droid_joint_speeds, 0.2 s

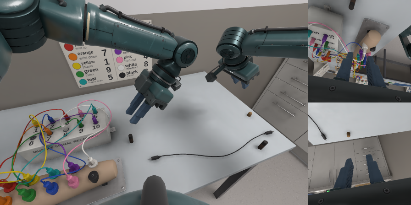R joints 112 40 -115 95 71 -95 -64, 545 -322 194, 28 -57 -78, 90 44 0, 28. L joints 116 -2 -117 82 126 -110 7, 379 60 196, -28 59 -76, -91 -42 0, 28. Torso joints 329. Base. Head 0 42. Camera 113 0 484, 74 0 -67, 0 -100 0

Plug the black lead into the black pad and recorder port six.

[0.00, 0.00, 0.00, 0.00, 0.00, 0.00, 0.00, 0.75, 0.00, 0.00, 0.00, 0.00, 0.00, 0.00, 0.00, 0.75, 0.000, -0.081, -0.069, -0.49, 0.00, 0.00]
